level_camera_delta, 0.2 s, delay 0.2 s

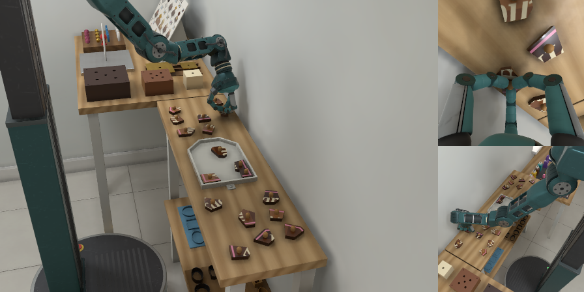R 41 831 1528, 0 100 0, -55 0 84, 8, tips 0 -14 135, 10 5 135, -11 6 135. Base. Camera 856, 1 54 84, 100 -3 0

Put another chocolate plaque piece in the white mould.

R478474418500471500492t500505497i493496495m507496495 B500500500
